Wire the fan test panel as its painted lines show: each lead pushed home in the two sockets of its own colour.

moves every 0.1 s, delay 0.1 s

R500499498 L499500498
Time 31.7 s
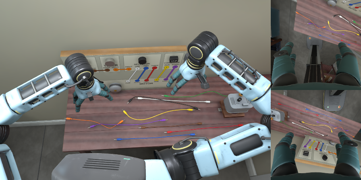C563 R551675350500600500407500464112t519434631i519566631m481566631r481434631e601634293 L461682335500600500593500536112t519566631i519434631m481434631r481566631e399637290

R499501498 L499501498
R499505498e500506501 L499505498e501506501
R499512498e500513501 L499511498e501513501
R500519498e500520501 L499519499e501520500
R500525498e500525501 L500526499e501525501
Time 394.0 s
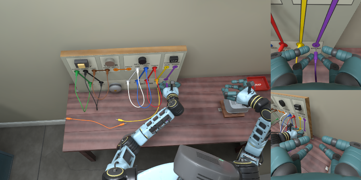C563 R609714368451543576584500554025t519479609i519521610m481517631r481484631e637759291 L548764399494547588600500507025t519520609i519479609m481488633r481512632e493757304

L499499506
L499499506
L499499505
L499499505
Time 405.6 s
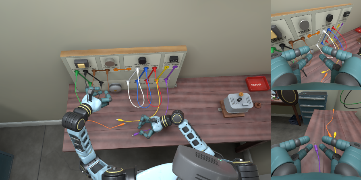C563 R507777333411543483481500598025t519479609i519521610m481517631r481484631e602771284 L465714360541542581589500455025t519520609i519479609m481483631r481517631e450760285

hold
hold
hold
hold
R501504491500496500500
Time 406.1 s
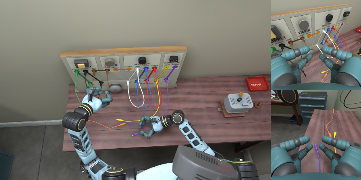C563 R507777333411543483481500598025t519479609i519521610m481517631r481484631e602771284 L465714360541542581589500455025t519520609i519479609m481483631r481517631e450760285

R499509485500491501500
R494516488500485501500
R488519497500482501500
R486518506500483500500 L501499499
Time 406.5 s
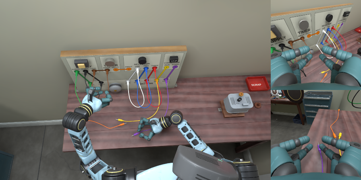C563 R506781330413542474471500596025t519479609i519521610m481517631r481484631e602771285 L465714360541542581589500455025t519520609i519479609m481483631r481517631e450760285

R488515509500487500500
R493509507
R497505504
R500502501
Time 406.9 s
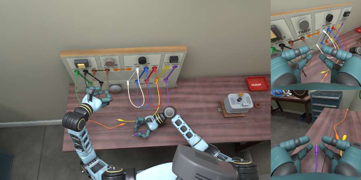C563 R502785333417542462458500591025t519479609i519521610m481517631r481484631e596768293 L465714360541543581589500455025t519520609i519479609m481483631r481517631e450760285

hold
hold
hold
R501506499
R501512499
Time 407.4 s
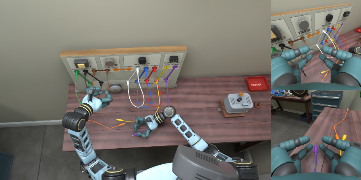C563 R502786333418542462458500591025t519479609i519521610m481517631r481484631e596768294 L465714360541542581589500455025t519520609i519479609m481483631r481517631e450760285

R501515499
R501515499
R501511499
R501509499
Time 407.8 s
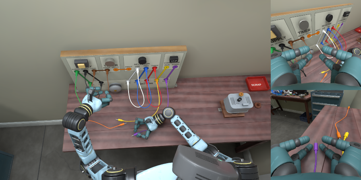C563 R502790333418542462458500591025t519479609i519521610m481517631r481484631e596768294 L465714360541542581589500455025t519520609i519479609m481483631r481517631e450760285

hold
hold
hold
hold
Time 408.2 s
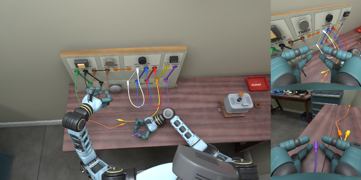C563 R502792333418542462458500591025t519479609i519521610m481517631r481484631e595768294 L465714360541542581589500455025t519520609i519479609m481483631r481517631e450760285

Rm500493500r500507500
hold
hold
Rm500495500r500504500
Rm500493499r500507499
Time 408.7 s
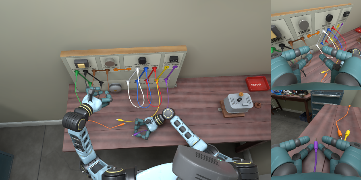C563 R502792333418542462458500591025t519479609i519521610m481512632r481488632e595768294 L465714360541542581589500455025t519520609i519479609m481483631r481517631e450760285

Rm500491498r500509498
Rm500489496r500512497
Rm500487494r500513495
Rr500515494
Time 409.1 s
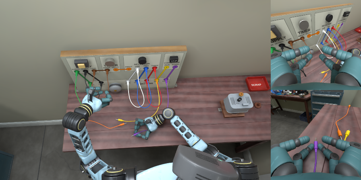C563 R503792333418542462458500591025t519479609i519521610m481511633r481489633e595768294 L465714360541542581589500455025t519520609i519479609m481483631r481517631e450760285

hold
hold
R509487494500504500500
R519475489500508500500
R535468489500515500500
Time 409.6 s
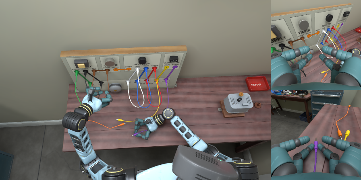C563 R503792332417542463459500591025t519479609i519521610m481511632r481489633e596768293 L465714360541542581589500455025t519520609i519479609m481483631r481517631e450760285

R548468493500521500500e541512456
R557471502500526500500
R561476510500528500500
R562480518500530500500
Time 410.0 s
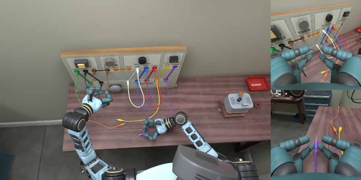C563 R516782331412543480478500598025t519479609i519521610m481512632r481489632e608772281 L465714360541542581589500454025t519520609i519479609m481483631r481517631e450760285

R560482525500530500500
R558483531500531500500
R555483536500531499500e513496474
R551482540500532499500e504498480
